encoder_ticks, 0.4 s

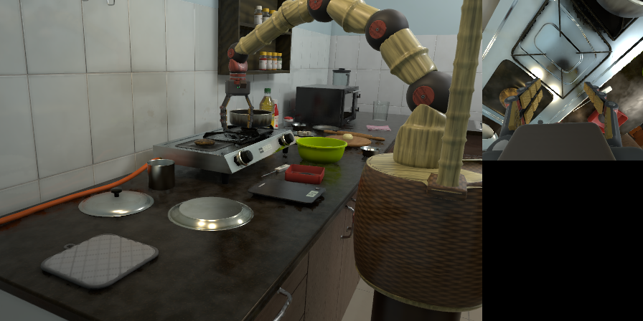R joints 19 41 16 60 0 63 27, 740 -236 172, -1 0 -100, -71 -70 0, 92. Torso joints 256. Base. Camera 7 1172 425, 44 -87 -25, -89 -46 2
2259,2512,2229,2733,2050,2767,2355,92,256,0,0,2048

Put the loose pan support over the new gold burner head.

2258,2528,2245,2737,2050,2728,2356,52,256,0,0,2048
